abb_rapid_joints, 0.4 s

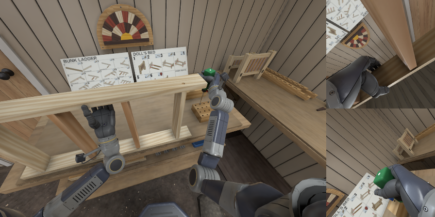R joints -13 34 31 93 13 -36 59, 688 -256 1076, 85 53 -4, 53 -85 6, 2, tips 14 27 127, 23 48 113, 4 38 106, -12 47 117, -34 84 110. L joints 77 35 -118 113 66 70 112, 404 207 1156, 0 2 100, -97 -22 1, 63, tips 15 -9 124, 21 -87 125, 4 -87 125, -12 -87 122, -27 -80 109. Torso joints 531. Base. Head -4 45. Camera 115 -5 1395, 70 -5 -71, -7 -100 0
T_ROB_R: MoveAbsJ [-13.2,33.7,30.7,93.0,13.0,-35.6,58.8], vmax, fine, tool0;
T_ROB_R: g_MoveTo 1.5;
T_ROB_R: Set_thumb [13.6,26.6,126.9];
T_ROB_R: Set_index [22.7,47.9,113.3];
T_ROB_R: Set_middle [4.4,38.3,106.4];
T_ROB_R: Set_ring [-12.0,47.3,116.6];
T_ROB_R: Set_little [-33.6,83.6,110.4];
T_ROB_L: MoveAbsJ [77.2,35.3,-117.7,113.1,65.7,70.5,112.0], vmax, fine, tool0;
T_ROB_L: g_MoveTo 62.9;
T_ROB_L: Set_thumb [15.1,-8.7,124.5];
T_ROB_L: Set_index [21.0,-86.5,125.1];
T_ROB_L: Set_middle [4.2,-86.7,125.2];
T_ROB_L: Set_ring [-12.2,-86.6,121.6];
T_ROB_L: Set_little [-27.4,-80.4,109.1];
Set_torso [531.5];
Set_base [0.0,0.0,0.0];
Set_head [-4.0,44.9];

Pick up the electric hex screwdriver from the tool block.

T_ROB_R: MoveAbsJ [-13.2,32.8,30.6,92.8,13.6,-34.8,58.5], vmax, fine, tool0;
T_ROB_R: g_MoveTo 0.0;
T_ROB_R: Set_thumb [11.6,49.9,122.2];
T_ROB_R: Set_index [18.5,37.4,106.7];
T_ROB_R: Set_middle [1.7,23.1,88.7];
T_ROB_R: Set_ring [-10.6,40.0,113.0];
T_ROB_R: Set_little [-33.2,84.2,110.4];
T_ROB_L: MoveAbsJ [76.9,35.1,-117.4,113.1,65.6,70.4,111.8], vmax, fine, tool0;
T_ROB_L: g_MoveTo 47.8;
T_ROB_L: Set_thumb [18.5,-70.7,98.5];
T_ROB_L: Set_index [19.9,-48.2,116.6];
T_ROB_L: Set_middle [4.2,-65.6,121.2];
T_ROB_L: Set_ring [-12.4,-77.8,120.9];
T_ROB_L: Set_little [-27.5,-80.7,109.1];
Set_base [-0.1,-0.1,0.0];
